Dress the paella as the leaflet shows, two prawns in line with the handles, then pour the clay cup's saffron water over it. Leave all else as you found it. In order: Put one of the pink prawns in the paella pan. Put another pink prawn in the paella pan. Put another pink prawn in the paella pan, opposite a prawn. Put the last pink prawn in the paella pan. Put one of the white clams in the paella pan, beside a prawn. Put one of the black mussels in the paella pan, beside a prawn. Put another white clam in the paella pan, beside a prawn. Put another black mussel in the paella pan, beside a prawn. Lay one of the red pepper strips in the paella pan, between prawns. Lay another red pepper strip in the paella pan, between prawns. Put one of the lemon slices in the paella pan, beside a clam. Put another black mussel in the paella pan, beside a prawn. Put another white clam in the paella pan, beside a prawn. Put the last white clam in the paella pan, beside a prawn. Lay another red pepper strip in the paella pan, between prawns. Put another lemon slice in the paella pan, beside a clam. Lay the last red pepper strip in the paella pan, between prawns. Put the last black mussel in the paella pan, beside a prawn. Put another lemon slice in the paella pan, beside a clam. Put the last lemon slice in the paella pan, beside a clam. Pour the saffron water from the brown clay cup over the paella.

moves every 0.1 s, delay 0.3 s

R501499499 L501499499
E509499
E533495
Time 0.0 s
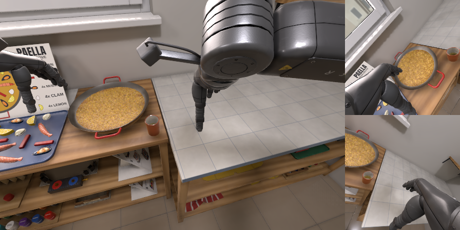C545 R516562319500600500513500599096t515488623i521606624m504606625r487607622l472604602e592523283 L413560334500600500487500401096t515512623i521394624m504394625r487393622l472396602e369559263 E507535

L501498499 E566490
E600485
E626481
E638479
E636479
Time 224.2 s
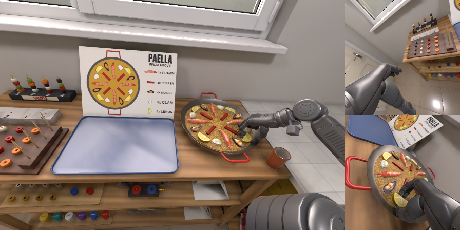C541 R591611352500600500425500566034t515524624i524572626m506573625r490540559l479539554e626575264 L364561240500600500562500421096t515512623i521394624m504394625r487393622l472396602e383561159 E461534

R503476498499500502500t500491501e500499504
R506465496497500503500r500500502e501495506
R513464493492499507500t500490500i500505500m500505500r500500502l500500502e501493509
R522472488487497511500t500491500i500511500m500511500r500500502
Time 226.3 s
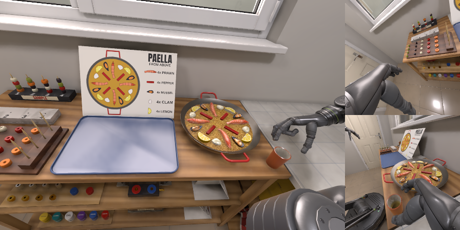C541 R616597334462574445418500557075t515502625i523592626m507591626r490540566l478539560e625563279 L364561240500600500562500421096t515512623i521394624m504394625r487393622l472396602e382561159 E461534

R492516491t500506500i500493500m500492500
R494511493t500509500i500490500m500488500
R497505496t500509500i500490500m500488500
R499502498t500508500i500490500m500488500
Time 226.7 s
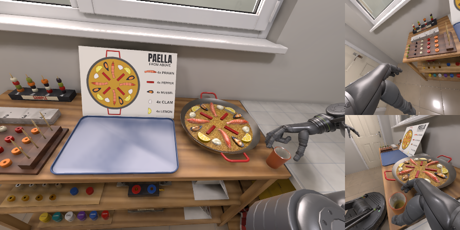C541 R612605330462574445418500557074t515502625i523591626m507590626r490540566l478539560e626566273 L364561240500600500562500421096t515512623i521394624m504394625r487393622l472396602e382561159 E461534

Rt500508500i500489500m500487500
Rt500498500i500488500m500502500
Rt500501499i500499499m500497498
Rt500511499i500498499m499494498r500500498l501501498
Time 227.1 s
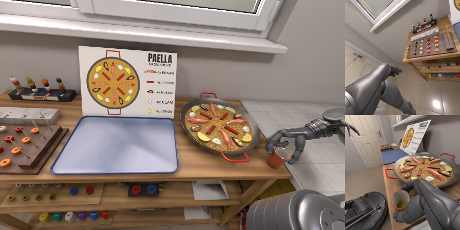C541 R611608328462574445418500557050t515512625i523577626m507576626r490540566l478539560e626567272 L364561240500600500562500421096t515512623i521394624m504394625r487393622l472396602e382561159 E461534

Rt501522497i499495498m499489497r500500497
Rt501523497i499492498m499489497l501500497
Rt501523496i499489498m500486496r500500497l500500498
Rr500500497l500500498
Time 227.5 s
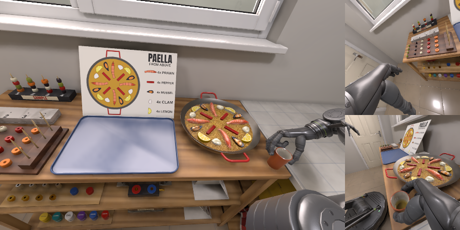C541 R611608328462574445418500557048t515512625i524574625m506574625r490540565l479539558e626567272 L364561240500600500562500421096t515512623i521394624m504394625r487393622l472396602e382561159 E461534

Rl500500498
R499494501r500500497l501501498
R499485501
R499471500r499501497l500501498
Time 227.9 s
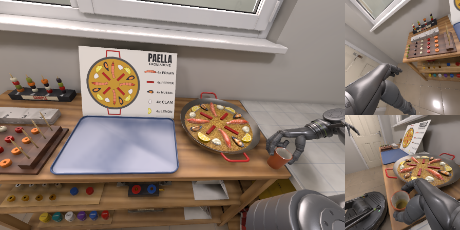C541 R611608328462574445418500557046t515513624i524573625m506574625r491540561l479540556e626567272 L364561240500600500562500421096t515512623i521394624m504394625r487393622l472396602e382561159 E461534

R499459500
R497451502l500500498
R494448506500501500500
R489452513499503500500r500501499l500501499
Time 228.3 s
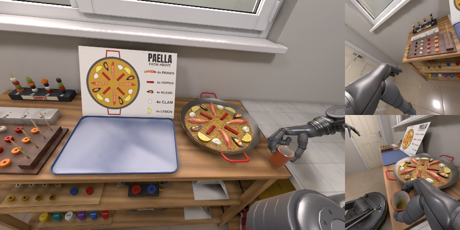C541 R611601328462574445418500557046t515512624i524573625m506573625r490541558l479541553e626564271 L364561240500600500562500421096t515512623i521394624m504394625r487393622l472396602e382561159 E461534

R484458522499505500500
R477469531500507500500
R472483538500509500500r500502499
R468495543500511500500
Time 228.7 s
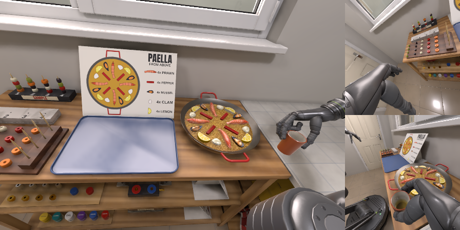C541 R609582332461574446419500559046t515512624i524573625m506573625r490541557l478541551e626559275 L364561240500600500562500421096t515512623i521394624m504394625r487393622l472396602e382561159 E461534

R467501546500511500500
R467507546500511500500
R466514546500511500500
R467520544500511500500
